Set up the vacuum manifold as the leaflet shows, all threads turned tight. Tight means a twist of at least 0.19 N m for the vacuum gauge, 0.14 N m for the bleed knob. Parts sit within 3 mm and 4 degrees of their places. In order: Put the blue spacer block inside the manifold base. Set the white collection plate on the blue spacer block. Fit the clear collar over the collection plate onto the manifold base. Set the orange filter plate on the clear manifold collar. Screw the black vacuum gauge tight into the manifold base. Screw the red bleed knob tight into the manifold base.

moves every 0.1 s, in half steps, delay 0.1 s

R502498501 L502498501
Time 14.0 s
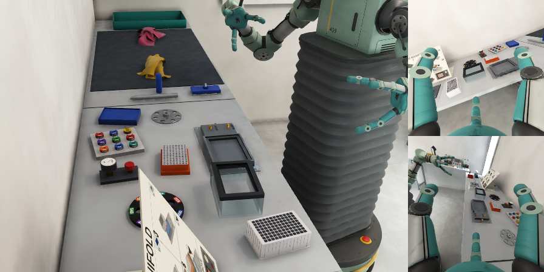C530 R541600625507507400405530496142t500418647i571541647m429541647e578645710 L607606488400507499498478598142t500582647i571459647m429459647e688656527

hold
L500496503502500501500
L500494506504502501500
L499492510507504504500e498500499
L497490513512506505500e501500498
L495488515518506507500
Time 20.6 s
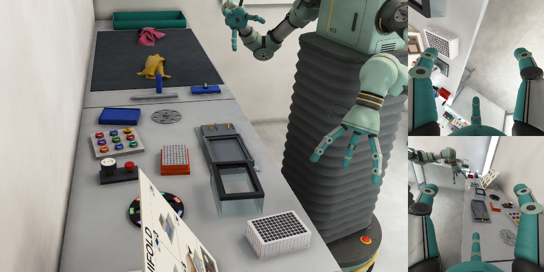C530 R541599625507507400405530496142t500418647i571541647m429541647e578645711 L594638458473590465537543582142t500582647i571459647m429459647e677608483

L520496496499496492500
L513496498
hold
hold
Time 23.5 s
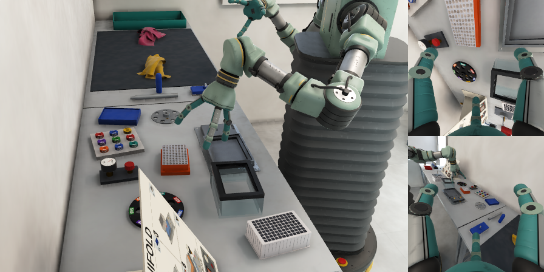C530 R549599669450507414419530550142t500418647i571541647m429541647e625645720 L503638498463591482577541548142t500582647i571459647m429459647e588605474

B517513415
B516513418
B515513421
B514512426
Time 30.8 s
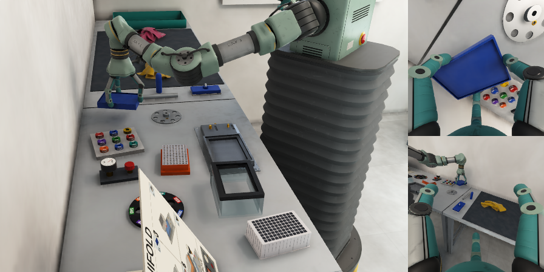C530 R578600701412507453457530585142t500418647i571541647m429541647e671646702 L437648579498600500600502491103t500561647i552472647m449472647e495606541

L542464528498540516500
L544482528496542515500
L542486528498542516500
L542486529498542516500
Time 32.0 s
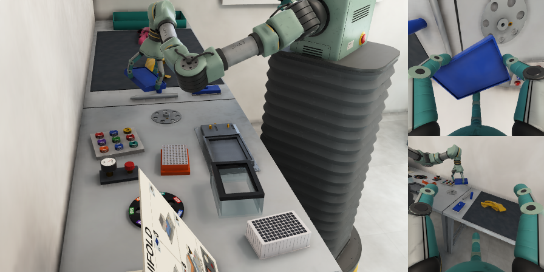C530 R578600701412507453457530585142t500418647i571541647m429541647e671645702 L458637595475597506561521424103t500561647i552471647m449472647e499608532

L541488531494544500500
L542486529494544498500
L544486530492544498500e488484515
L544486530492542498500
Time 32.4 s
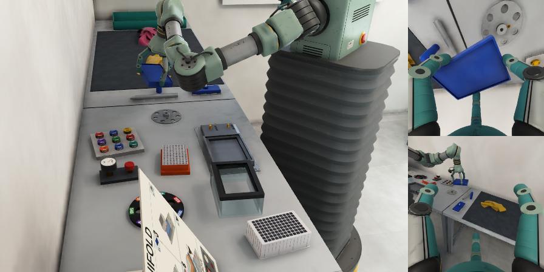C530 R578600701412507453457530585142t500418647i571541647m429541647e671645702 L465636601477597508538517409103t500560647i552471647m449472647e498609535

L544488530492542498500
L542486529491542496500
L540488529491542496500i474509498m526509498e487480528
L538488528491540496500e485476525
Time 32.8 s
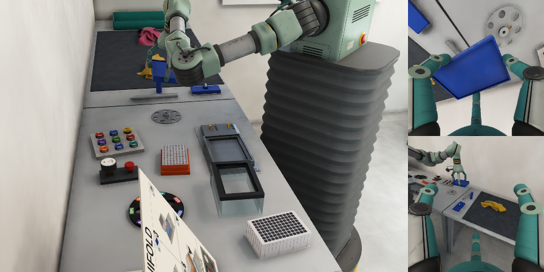C530 R578600701412507453457530585142t500418647i571541647m429541647e671645702 L473634606481598509513512402103t500560647i552471647m449472647e496606538

L537488526493536496500e487478526
L530490520493530496500e488480522
L523490514495522497500e492484516
Le496490509
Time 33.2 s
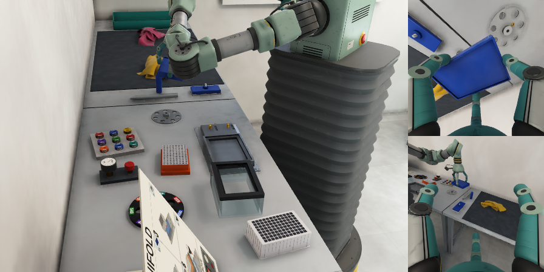C530 R578600701412507453457530585142t500418647i571541647m429541647e671645702 L479633611485599507490506401103t500560647i552471647m449471647e493602542

hold
hold
hold
L502496499
B499500501
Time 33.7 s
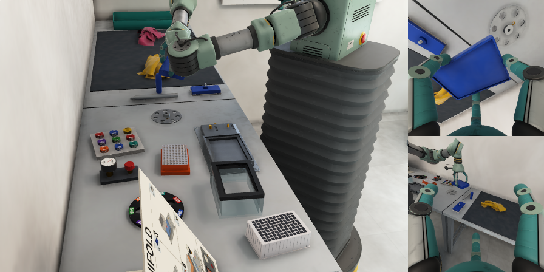C530 R578600701412507453457530585142t500418647i571541647m429541647e671645702 L480633612486599507485505401103t500560647i552471647m449471647e493600543

Lt500488501i473509498m527509498 B493503508
B481507520
B467512535
B454516547
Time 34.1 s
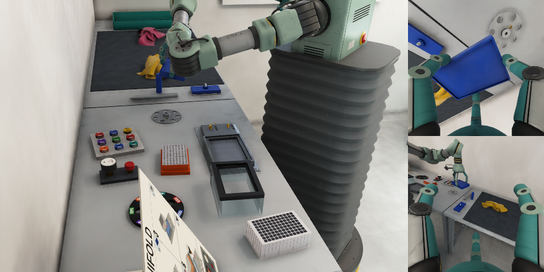C530 R576600699413507451455531584142t500418647i571541647m429541647e671645700 L481633608487599506488504401103t500560648i552471647m449471647e496600537

B445519556
L505494491502502501500 B440520561
B440520562
B444519559
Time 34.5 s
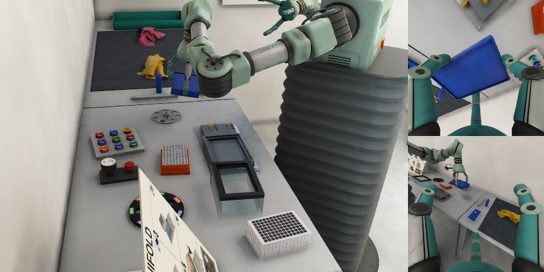C530 R575599670422507438443530576142t500418647i571541647m429541647e667645688 L495633566485599505503505400103t500560648i552470647m449471647e519600500

B452517551
B462513540
B475509526
Lt500489500m528509497 B489504512
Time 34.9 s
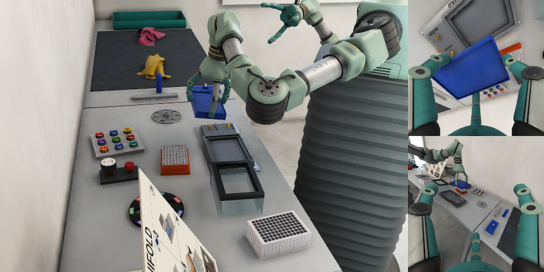C530 R577599644432507427432530567142t500418647i571541647m429541647e664645676 L512633529485599503517505402103t500560648i552470647m449471647e546600469

hold
hold
hold
hold
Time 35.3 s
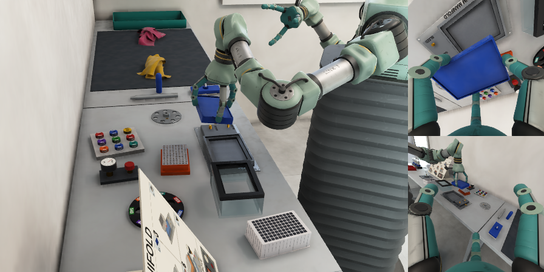C530 R576600642433507426431530566142t500418647i571541647m429541647e664645674 L514633526485599502519505402103t500560648i552470647m449470647e550600465

hold
hold
hold
Lt500490500i472509498
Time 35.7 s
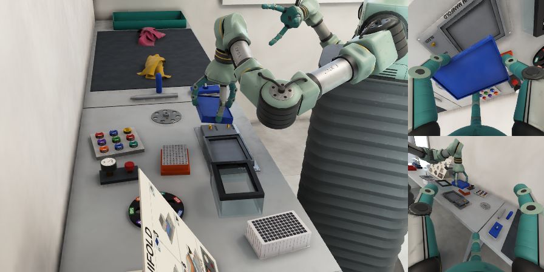C530 R577599641433507426431530566142t500418647i571541647m429541647e665645674 L515633525485599502519505402103t500560648i552470647m449470647e550600464

hold
hold
hold
L504516501
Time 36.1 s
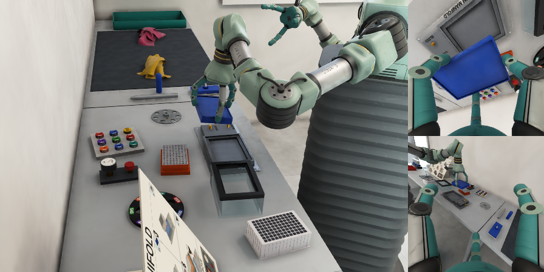C530 R577600642433507426431530565142t500418647i571541647m429541647e664645674 L515633526485599502519505402103t500560648i552470647m449470647e550600464

L505540503
L505568506
L505576506e523574513
L505568503e523568513
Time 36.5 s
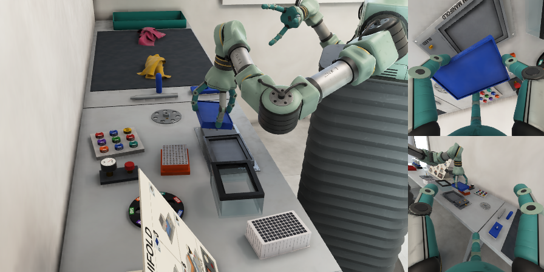C530 R577600642433507426431530565142t500418647i571541647m429541647e665645674 L515639526485599502519505402103t500560648i552470647m449470647e551605465

L504550501e518550510
L503526499
hold
hold
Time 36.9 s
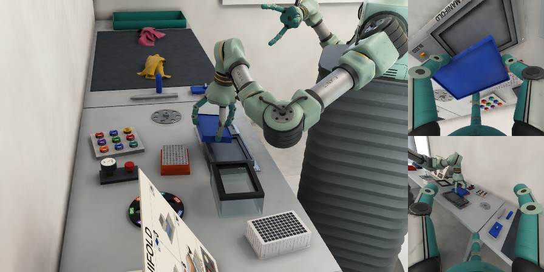C530 R577600642433507426431530565142t500418647i571541647m429541647e664645674 L516650526485599502519505402103t500560648i552470647m449470647e555615466

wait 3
Lt500491500i471508498m529509497
hold
hold
L520492485496502495500
L540492469492502490500m528508497
L556500456490500486500i472508498
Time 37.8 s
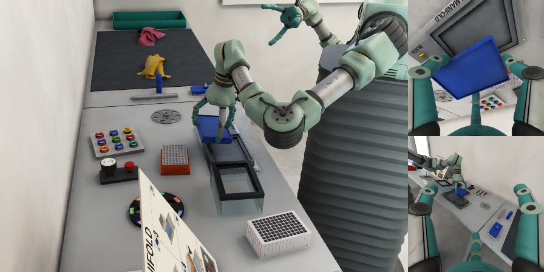C530 R577600642433507426431530565142t500418647i571541647m429541647e664645674 L516650526486599502518504402103t500560648i552470647m449470647e555615466

L559514456490500486500m529509497
L544528467492500490500
L526534484495500494500
L511532495i471508498m528508498e511528505
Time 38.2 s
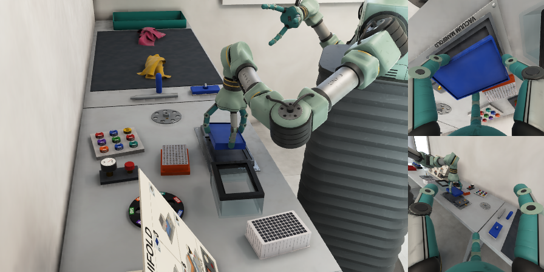C530 R577600642433507426431530565142t500418647i571541647m429541647e664645674 L526653519493600496518497402103t500559648i552470647m449470647e558610459

L503524499t500492500
L501514498
L503510499m529509497
L504508501
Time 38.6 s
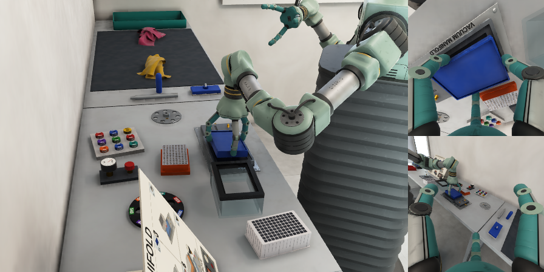C530 R577600642433507426431530566142t500418647i571541647m429541647e664645674 L526658518495600494518495402103t500559648i552469647m449470647e560615459

L503508499
L502502501
hold
L504496505
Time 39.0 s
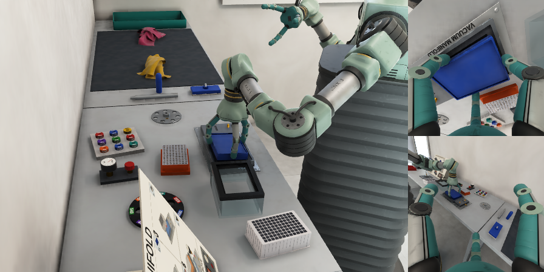C530 R577600642433507426431530566142t500418647i571541647m429541647e664645674 L527660518495600494518495402103t500559648i552469647m449470647e560616459

L507496504
L507496507
L507496507
L505498503504500498500
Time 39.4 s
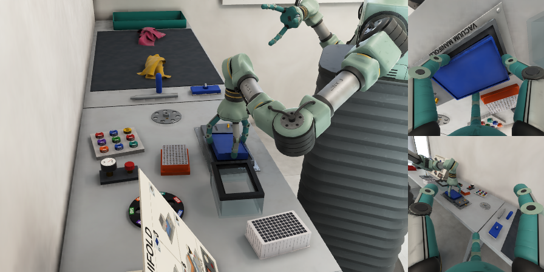C530 R577600642433507426431530565142t500418647i571541647m429541647e664645674 L527660519495600494518495402103t500559648i552469647m449470647e560616460

L503502499506500495500i470509497m528507497
L501504498508500491500t500492500i471509497
L501504498508500491500i472508498
L499502497
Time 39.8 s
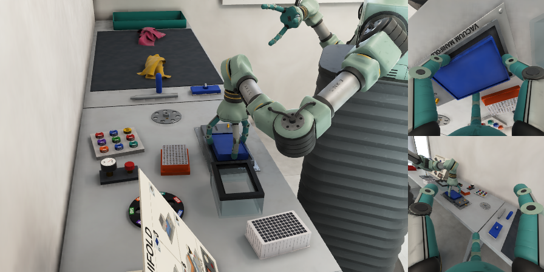C530 R577600642433507426431530565142t500418647i571541647m429541647e664645674 L527661519497600497518497402103t500560648i551470647m448470647e561617460

L499500494504500498500i471509497
hold
L501498496i472508498m529507497
Li473508498
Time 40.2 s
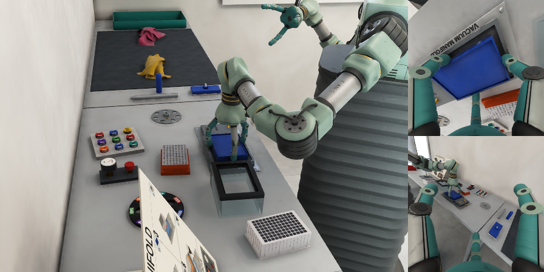C530 R577600642433507426431530565142t500418647i571541647m429541647e664645674 L527662518500600500518500402103t500560648i551470647m448470647e562618459

hold
Li472508497
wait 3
Lt500493500
hold
hold
L501500498t500496500i486504500m514504500
Lt500500501i500500501m500500501
Lt500502500i501499500m499499500
Lt500503500i502499500m497499500
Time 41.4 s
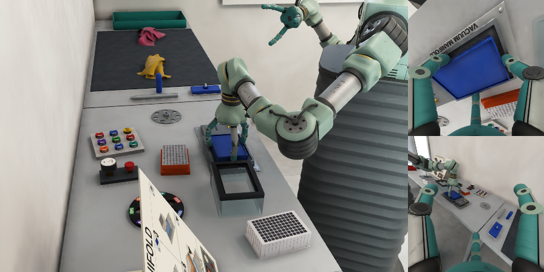C530 R577600642433507426431530565142t500418647i571541647m429541647e664645674 L527662518500600499518500402105t500560648i552469647m448469647e562618459

Lt500504500i503498500m496498500
Lt500506500i506497500m494497500
L503500499t500506499i508496500m492496500
Li509496499m492496499
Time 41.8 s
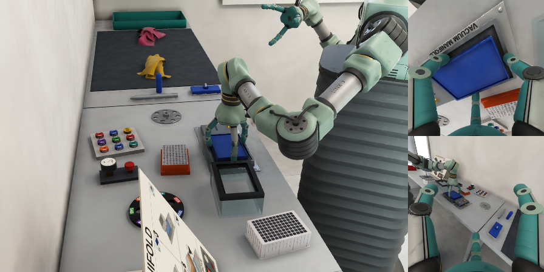C530 R577600642433507426431530565142t500418647i571541647m429541647e664645674 L527662518499600500518500402110t500565648i553469648m447468647e562618459

Lt500501499i510495498m497499499
Li511495498m500501500
L506486502i512494497
L506464502i513494497m501501500
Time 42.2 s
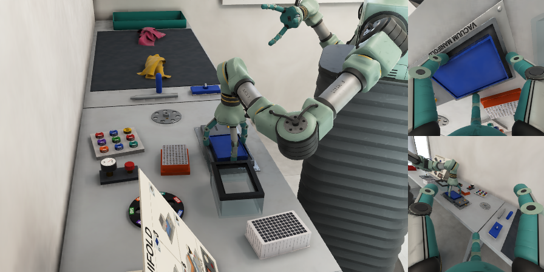C530 R577600642433507426431530566142t500418647i571541647m429541647e664645674 L526662518499600500518500402117t500568647i554468648m440466646e562618459

L508434491500494500500e485456487
L510412471499484504500i498502500e491436470
L519414443501468506500i493503501
L528438415500454510500i493503501
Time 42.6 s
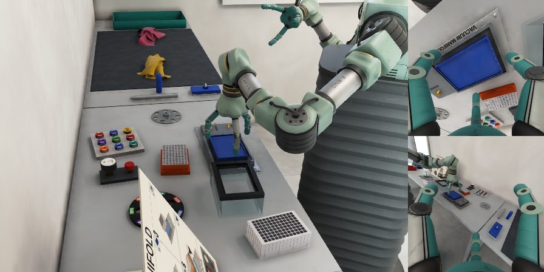C530 R577600642433507426431530565142t500418647i571541647m429541647e664645674 L527653516499600500522500402124t500568647i565463645m441467647e560611456

L535466395500442510500
L539484386500438510500
L539492386500436510500
L539496386501436513500
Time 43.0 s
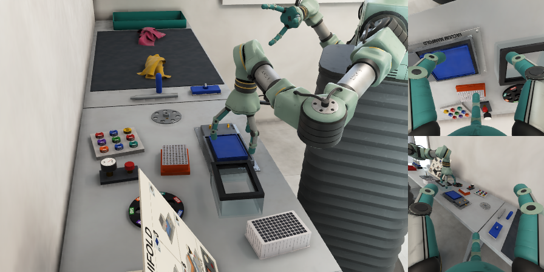C530 R577600641433507426431530565142t500418647i571541647m429541647e664645674 L533645500493600499552503414120t500568647i559466646m441467647e571598440

L538496388500436514500
L538494391499438516500
L537494392500440514500
L537494392500438514500
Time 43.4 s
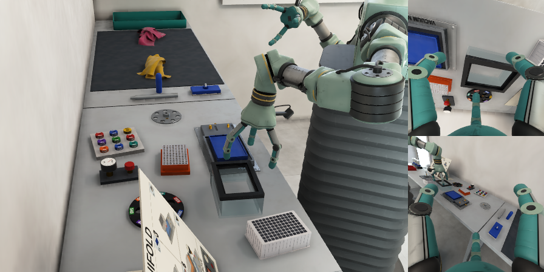C530 R577599641433507426431530565142t500418647i571541647m429541647e664645674 L539645479486599494580508441120t500568647i559466646m441467647e589574427

L538494391499438516500
L538494391499438516500
L539494389499438516500e568436503
L539496389499438516500
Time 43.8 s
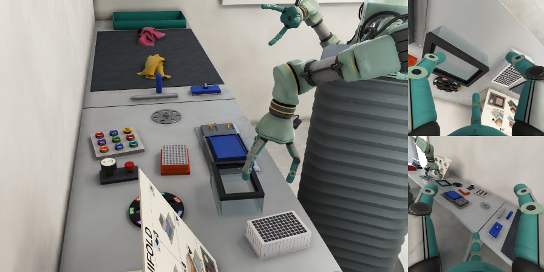C530 R577600642433507426431530566142t500418647i571541647m429541647e664645674 L545644459480597487595517475120t500568647i559466646m441467647e602550427

L538496395498440518500
L534496400499444516500
R502498501 L527496417498452513500
L522496435498462511500
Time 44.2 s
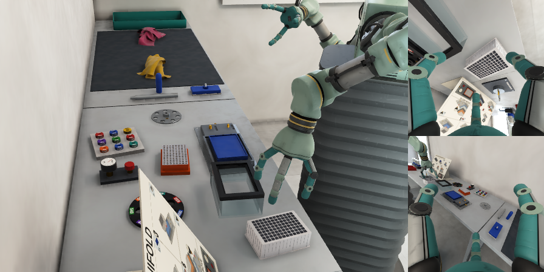C530 R577599641433507426431530565142t500418647i571541647m429541647e664645674 L551644440476595478596527512120t500568647i559466646m441467647e613543427

L515496460498476506500
L509496480498488503500
hold
hold
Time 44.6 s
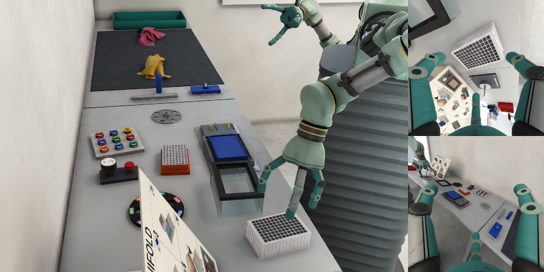C530 R577600641433507426431530566142t500418647i571541647m429541647e664645674 L554643430476593473591531529120t500568647i559466646m441467647e617541428

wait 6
L503498502
hold
hold
L502496501
hold
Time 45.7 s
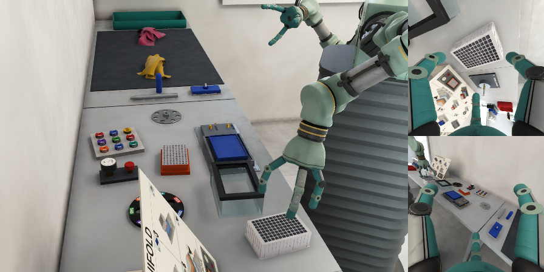C530 R577600642433507426431530566142t500418647i571541647m429541647e664645674 L554643430476593473591531528120t500568647i559466646m441467647e617541428

hold
L501500498502500494500t500498500i498501500m502501500
L498502499503498485500t500497501i493504501m506503501
L495506497505498475500t500499500i498501500m501500500
L494508498506498470500t500496501i493504501m507504501
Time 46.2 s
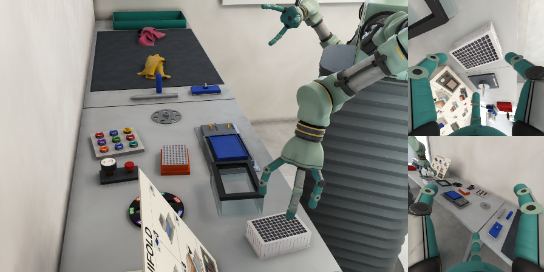C530 R577599642433507426431530566142t500418647i571541647m429541647e664645674 L554644430482595473592526529113t500566647i555468647m445468647e615541428

L492512497508498467500t500500499i502499500m499499500
L494520498508498467500
L496536499506498473500
L500554500504498483500t500501500e458558491
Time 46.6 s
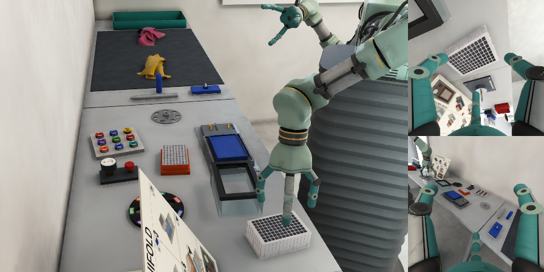C530 R577600642433507426431530566142t500418647i571541647m429541647e664645674 L553647430502597478595506531113t500565646i556468647m445468647e605543429

L502562501e472558488
L503560499499500497500
L503550499
L503540499500500500500
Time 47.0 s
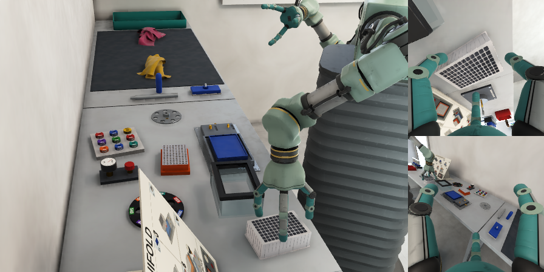C530 R577599641433507426431530566142t500418647i571541647m429541647e664645674 L553658430507597479595500532115t500566646i556467647m444467647e600553427

L502528501
L502520501
L502510501
hold
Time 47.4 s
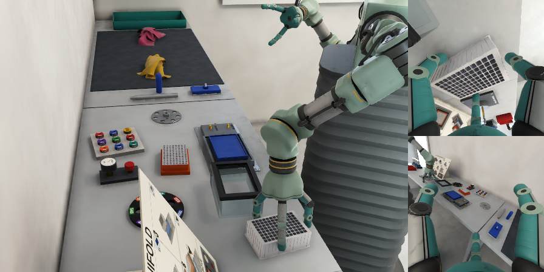C530 R577600641433507426431530566142t500418647i571541647m429541647e664645674 L553664429507598479595500532115t500566646i556467647m444467647e597557426

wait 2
Lt500490500i493504500m506504499
Lt500486500i490506500m509505499
Li490506500m510506500
Lt500503500i490506500m510506500
